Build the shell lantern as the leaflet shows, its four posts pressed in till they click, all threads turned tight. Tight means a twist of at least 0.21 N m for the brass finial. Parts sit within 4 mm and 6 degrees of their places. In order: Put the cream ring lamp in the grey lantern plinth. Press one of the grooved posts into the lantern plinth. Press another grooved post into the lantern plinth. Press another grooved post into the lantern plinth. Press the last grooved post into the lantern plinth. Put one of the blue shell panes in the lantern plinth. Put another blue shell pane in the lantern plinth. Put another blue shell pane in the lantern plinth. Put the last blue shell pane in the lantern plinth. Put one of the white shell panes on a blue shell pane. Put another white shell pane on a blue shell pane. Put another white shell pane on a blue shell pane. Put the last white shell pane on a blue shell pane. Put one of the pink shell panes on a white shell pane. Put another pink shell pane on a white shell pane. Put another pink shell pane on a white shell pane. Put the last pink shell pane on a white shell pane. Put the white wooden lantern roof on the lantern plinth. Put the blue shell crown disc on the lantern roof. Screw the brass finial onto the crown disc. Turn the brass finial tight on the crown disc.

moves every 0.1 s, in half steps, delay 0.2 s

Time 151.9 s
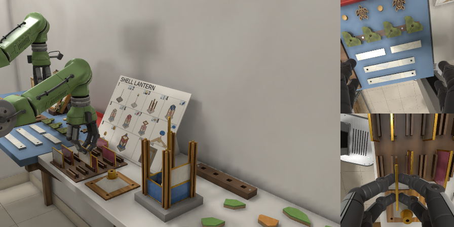C518 R429612517500600500574500567000t518492646i518507646m482507646r482492646e388564454 L366583601500600500547500412126t518574647i518426647m482426647r482574647e335547536

R578436463
R578436465500502500500
R578436465
R578436465e544440510
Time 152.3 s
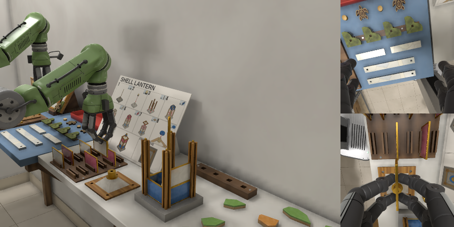C518 R445599510500600500574500567000t518492646i518507646m482507646r482492646e395557456 L366583601500600500547500412126t518574647i518426647m482426647r482574647e335547536

R576436463498502498500e541430506
R576436463e543430506
R576436463e547434506
R576436463
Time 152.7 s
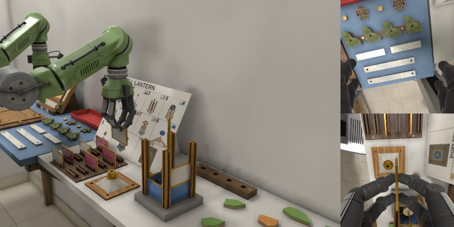C518 R464584502500600500575500566000t518492646i518507646m482507646r482492646e405544458 L366583601500600500547500412126t518574647i518426647m482426647r482574647e335547536

R576436463
R576436465500502500500e555434503
R576438465e557434502
R570450466e555450501
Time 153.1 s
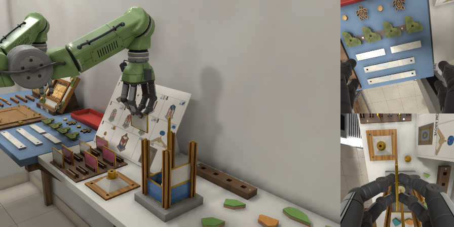C518 R478572496500600500575500566000t518492646i518507646m482507646r482492646e416530459 L366583601500600500547500412126t518574647i518426647m482426647r482574647e335547536

R564470467e550468499
R560496470500502498500e546488498
R560524470e546504496
R555538474
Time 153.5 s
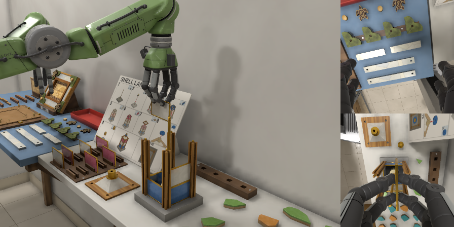C518 R495564488500600500576501565000t518492646i518507646m482507646r482492646e427522459 L366583601500600500547500412126t518574647i518426647m482426647r482574647e335547536

R544538480
R528534486
R511532492
R500520498
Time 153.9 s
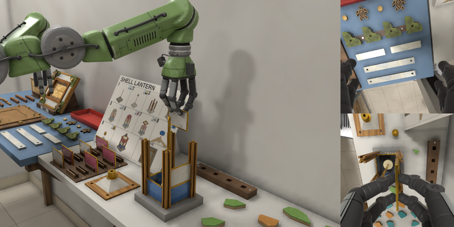C518 R505572484499600499576501565000t518492646i518507646m482507646r482492646e434525458 L366583601500600500547500412126t518574647i518426647m482426647r482574647e335548536

R496510499
hold
hold
hold
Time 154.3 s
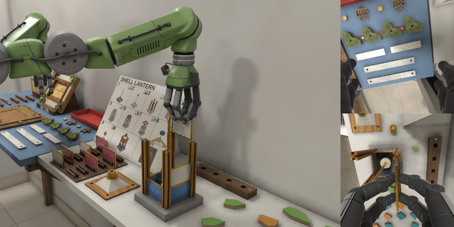C518 R506575484500600500576500565000t518492646i518507646m482507646r482492646e434527458 L366583601500600500547500412126t518574647i518426647m482426647r482574647e335548536

R498502498500500498500
R498506498497500496500
R498508498
R496510501
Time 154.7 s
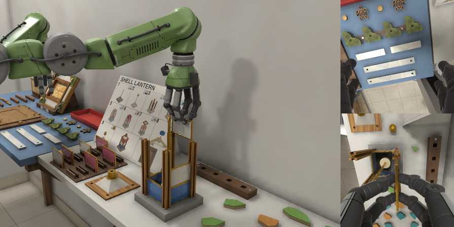C518 R506576484502600499576500565000t518492646i518507646m482507646r482492646e434528458 L366583601500600500547500412126t518574647i518426647m482426647r482574647e335548536

R496512501
R498514498
hold
hold
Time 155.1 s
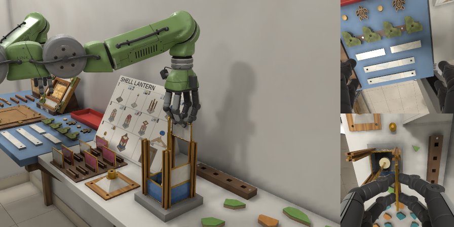C518 R506579484502600498576500565000t518492646i518507646m482507646r482492646e433529458 L366583601500600500547500412126t518574647i518426647m482426647r482574647e335548536

hold
hold
hold
hold
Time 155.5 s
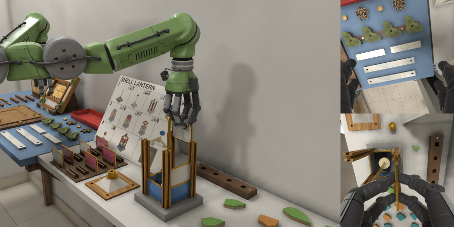C518 R506579484502600498576500565000t518492646i518507646m482507646r482492646e433530458 L366583601500600500547500412126t518574647i518426647m482426647r482574647e335548536

R496498499
hold
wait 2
R498528500498500502500
R498560500497500505500
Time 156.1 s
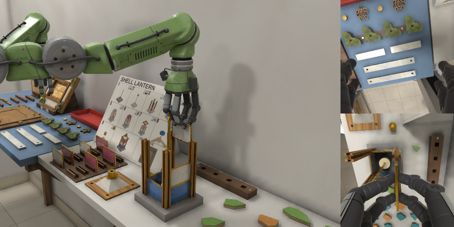C518 R506579484502600498576500565000t518492646i518507646m482507646r482492646e433530458 L366583601500600500547500412126t518574647i518426647m482426647r482574647e335548536

R498584500493498509500
R500588500491500511500
R500578500493500509500
R498562498
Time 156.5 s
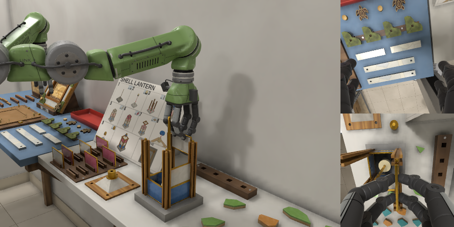C518 R506594484496600494576507565000t518492646i518507646m482507646r482492646e436534460 L366583601500600500547500412126t518574647i518426647m482426647r482574647e335548536

R496542499
R495526497500500498500
hold
R498504498
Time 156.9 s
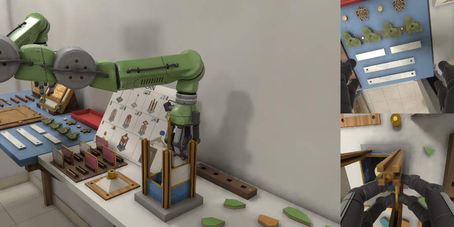C518 R506604484494600492576510565000t518492646i518507646m482507646r482492646e437537461 L366583601500600500547500412126t518574647i518426647m482426647r482574647e335548536

hold
R498500498
Rt500506498i500492497m500490496r500510496
Rt500502499i500497499m500496499r500503499
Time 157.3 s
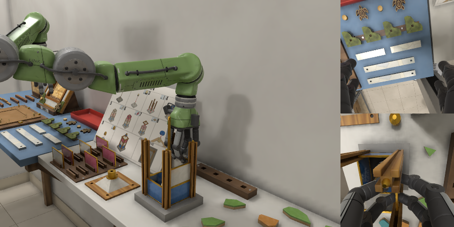C518 R506605484494600492576509565000t518492646i518507646m482507646r482492646e437537461 L366583601500600500547500412126t518574647i518426647m482426647r482574647e335548536

Rt500499500i500501500m500501500r500499500
Rt500499500i500501500m500501500r500499500
Rt500498500i500502500m500502500r500499500
Rt500498500i500502500m500502500r500498500
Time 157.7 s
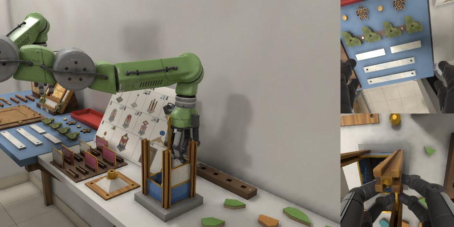C518 R506605484494600492576509565002t518490646i518508646m482508647r482490647e437537461 L366583601500600500547500412126t518574647i518426647m482426647r482574647e335548536

Rt500497500i500503500m500503500r500497500
Rt500499500i500503500m500504500
Rt500499500i500503500m500504500
Rt500499500r500499500
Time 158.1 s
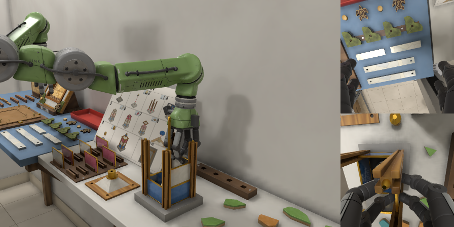C518 R506605484494600492576510565008t518487646i518512646m482511647r482487647e437537461 L366583601500600500547500412126t518574647i518426647m482426647r482574647e335548536

R498496498r500499500
R500482500e504484501
R502468502
R507464507
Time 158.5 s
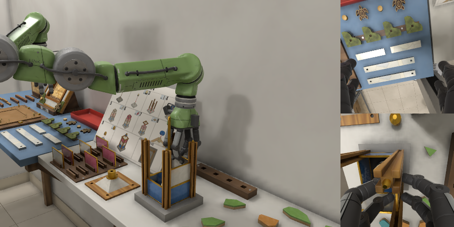C518 R506604484494600492576510565011t518487646i518513646m482514647r482486647e437536461 L366583601500600500547500412126t518574647i518426647m482426647r482574647e335547536

R512470511
R514468512500496500500
R512466511500488500500
R505458505500480500500
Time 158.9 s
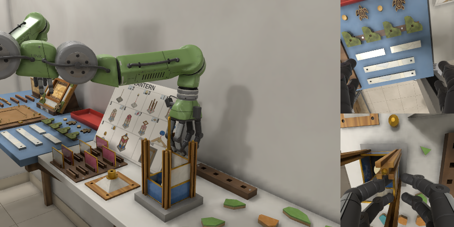C518 R508597486494600492575510565011t518486646i518513646m482514647r482486647e440531462 L366583601500600500547500412126t518574647i518426647m482426647r482574647e335547536

R500450500502472500500
R496442499502466500500
R496438499502462500500
R494442501500462500500
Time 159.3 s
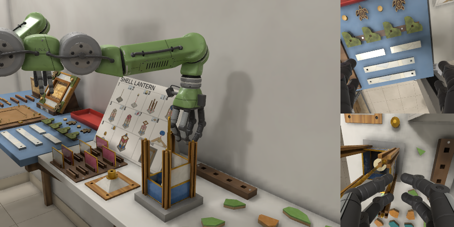C518 R509587487496600492561509579011t518486646i518513646m482514647r482486647e440526463 L366583601500600500547500412126t518574647i518426647m482426647r482574647e335547536

R492448503500462500500
R487458506500462500500
R481466509500462502500
R474476514500462502500
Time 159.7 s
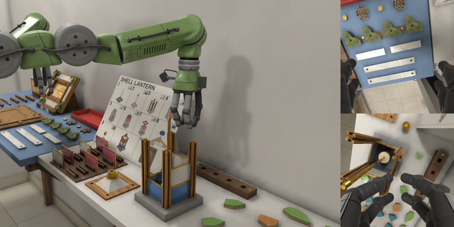C518 R509577488499600492540508591011t518486646i518513646m482514647r482486647e438521463 L366583601500600500547500412126t518574647i518426647m482426647r482574647e335547536

R470488518500462502500
R465500523502462502500
R459506526502462502500
R453516529500462502500
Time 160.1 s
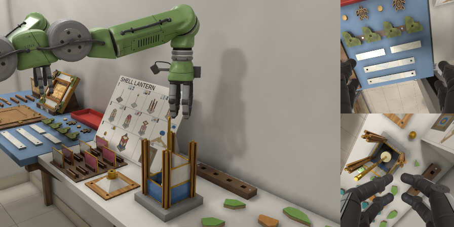C518 R502574492500600492509508599011t518486646i518513646m482514647r482486647e433521464 L366583601500600500547500412126t518574647i518426647m482426647r482574647e335547536

R452520531500462502500
R452524531500462502500
R452524531500460502500
R450524531500462502500
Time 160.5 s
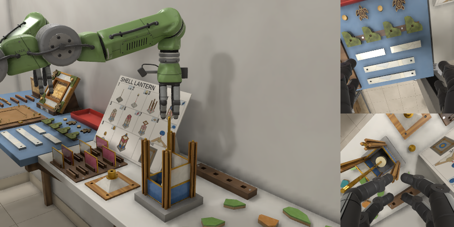C518 R493578499501600493481507598011t518486646i518513646m482514647r482486647e425525465 L366583601500600500547500412126t518574647i518426647m482426647r482574647e335547536

R450524531502462502500
R452524531502462502500
R452522531500462502500
R452522531500462502500
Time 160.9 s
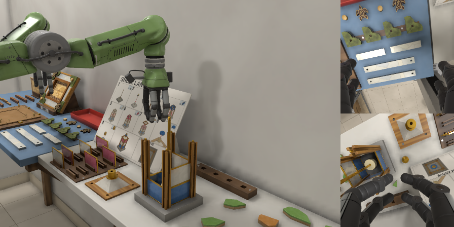C518 R484582505502600494457506590011t518486646i518513646m482514647r482486647e418529466 L366583601500600500547500412126t518574647i518426647m482426647r482574647e335547536

R452524531500462502500
R452524531502462502500
R452524531502462502500
R452522531500462502500
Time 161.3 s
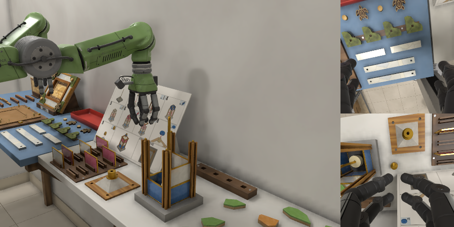C518 R473588513503600495431506572011t518486646i518513646m482514647r482486647e412532467 L366583601500600500547500412126t518574647i518426647m482426647r482574647e335547536

R452522531500462502500
R452524531500462502500
R452524531502462502500
R451524529502462502500
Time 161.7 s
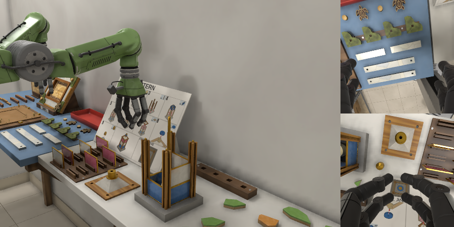C518 R463593520503600496414505550011t518486646i518513646m482514647r482486647e407535468 L366583601500600500547500412126t518574647i518426647m482426647r482574647e335547536

R451522529502462502500
R452522531500462502500
R452524531500462502500
R454524531500462502500
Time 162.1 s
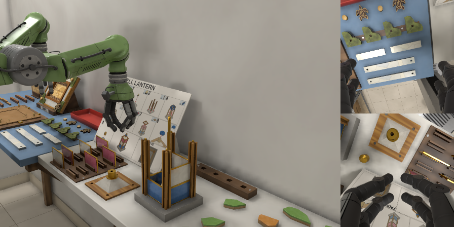C518 R453599527503600497403503524011t518486646i518513646m482514647r482486647e402537469 L366583601500600500547500412126t518574647i518426647m482426647r482574647e335547536

R452522531502462502500e485500508
R452522531502460502500
R451524529502460502500
R453524529502462502500
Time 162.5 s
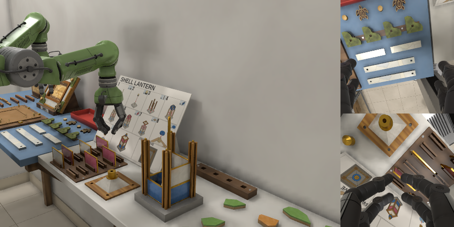C518 R444603533502600498400502499011t518486646i518513646m482514647r482486647e398538471 L366583602500600500547500412126t518574647i518426647m482426647r482574647e335547536

R452522531503462504500
R452522531500462502500
R455520528500464502500
R472512516502478502500
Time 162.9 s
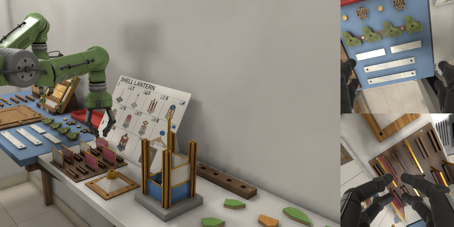C518 R434608540501600499404501471011t518486646i518513646m482514647r482486647e396539474 L366583601500600500547500412126t518574647i518426647m482426647r482574647e335547536

R490504503
hold
hold
hold
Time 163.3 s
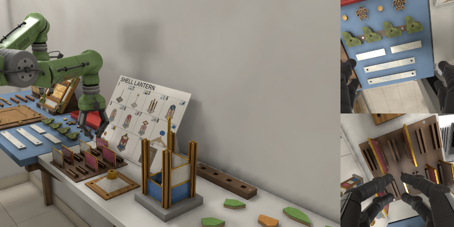C518 R429611544501600499409500459011t518486646i518513646m482514647r482486647e395540475 L366583602500600500547500412126t518574647i518426647m482426647r482574647e335547536

hold
hold
R500500498
hold
hold
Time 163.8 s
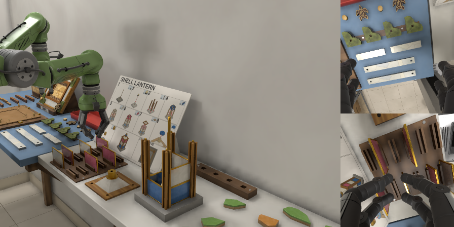C518 R429611544500600500409500459011t518486646i518513646m482514647r482486647e395540475 L366583602500600500547500412126t518574647i518426647m482426647r482574647e335547536

R499498496
hold
R488504504500490500500
R470514518500476500500
R457520526500466500500
R457520528500466502500
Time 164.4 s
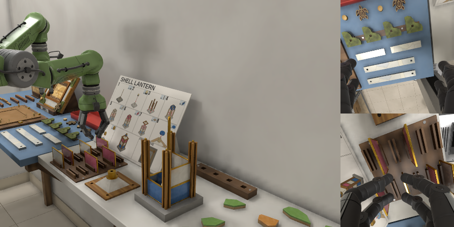C518 R427612545500600499413500451011t518486646i518513646m482514647r482486647e394540476 L366583601500600500547500412126t518574647i518426647m482426647r482574647e335547536

R465522523502472502500
R474526516502480502500e493520511
R485532506502488500500
R492534501502494500500
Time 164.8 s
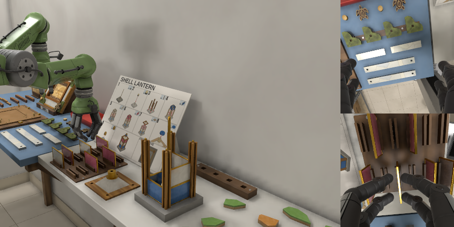C518 R419617550500600500424499436011t518486646i518513646m482514647r482486647e392542480 L366583602500600500547500412126t518574647i518426647m482426647r482574647e335547536

R498526498
hold
R500500498500500500500
hold
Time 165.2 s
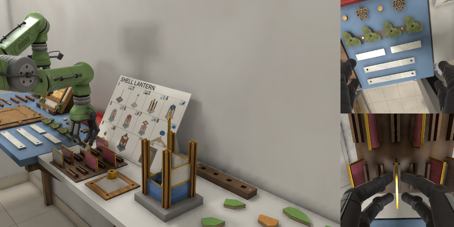C518 R418623551500600500426500432011t518486646i518513646m482514647r482486647e392545480 L366583601500600500547500412126t518574647i518426647m482426647r482574647e335548536

hold
Rt500504501i500496501m500494500r500505500
hold
Rt500505500i500495500m500494500r500506500
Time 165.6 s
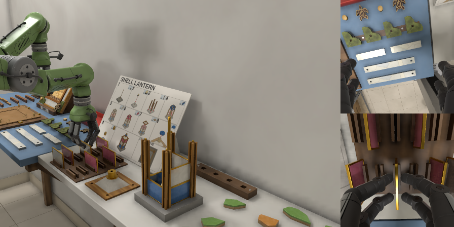C518 R418623551500600500426500432010t518487647i518513646m482513647r482487647e392545480 L366583602500600500547500412126t518574647i518426647m482426647r482574647e335548536

Rt500506500i500494500m500494500r500506500
R500492498t500504499i500496499m500498499r500501499
R500478498t500504498i500494497m500493497r500506497
R501468496t500507496i500489494m500488494r500511494
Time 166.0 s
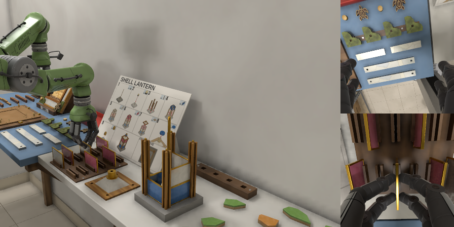C518 R418622551500600500426499432001t518492647i518509648m482509647r482491647e392545480 L366583602500600500547500412126t518574647i518426647m482426647r482574647e335548536

R507468491t500509495i500486493m500486493r500514493
R522470481
R540470468r500513494
R559466456
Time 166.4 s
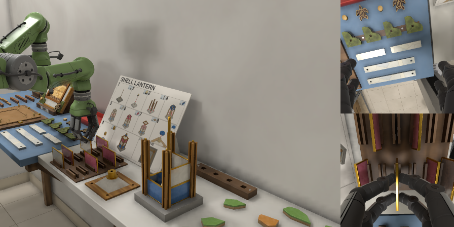C518 R421616549500600500426500432000t518493646i518508646m482507646r482492646e392543479 L366583602500600500547500412126t518574647i518426647m482426647r482574647e335548536

R573462446
R583458440500502500500
R585456440
R585456440
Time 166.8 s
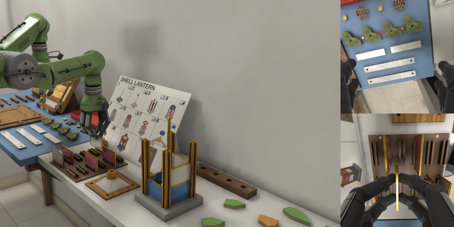C518 R437608538499600501426500433000t518492646i518508646m482507646r482492646e397540473 L366583601500600500547500412126t518574647i518426647m482426647r482574647e335548536

R585458440
R582456438
R580454435498502500500
R573452429
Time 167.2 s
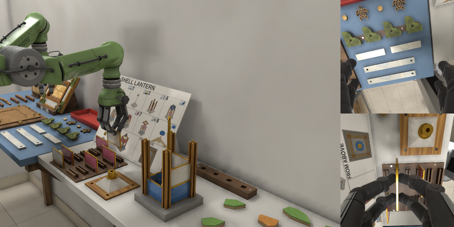C518 R453600527499600501426500433000t518492646i518508646m482507646r482492646e403536468 L366583602500600500547500412126t518574647i518426647m482426647r482574647e335548536

R566450422
R555450416e516488470 Le500498502
R546448411500502498500e512494468
R542446409
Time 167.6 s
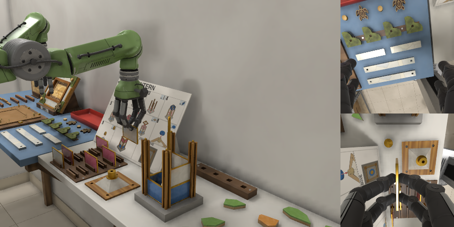C518 R469588510499600501425500434000t518493646i518508646m482507646r482492646e408532463 L366583601500600500547500412126t518574647i518426647m482426647r482574647e335547536

R540444408
R538446410
R538446410498502500500
R538448412
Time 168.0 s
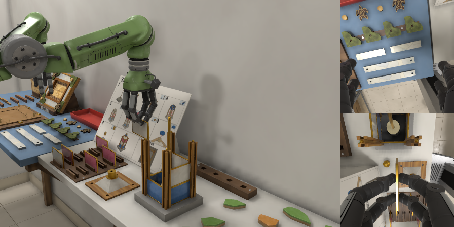C518 R478577491500600501424500434000t518493646i518508646m482507646r482492646e410528455 L366583601500600500547500412126t518574647i518426647m482426647r482574647e335547536

R538448412
R534456421
R526470436
R516494457
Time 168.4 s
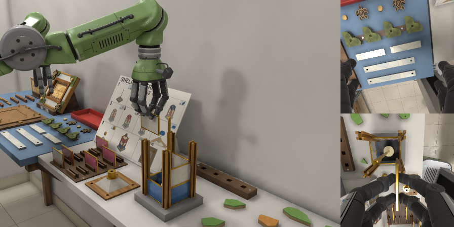C518 R486567473500600501424500435000t518493646i518508646m482507646r482492646e414523450 L366583601500600500547500412126t518574647i518426647m482426647r482574647e335547536

R507524479
R501542492
R500542498
R498526500
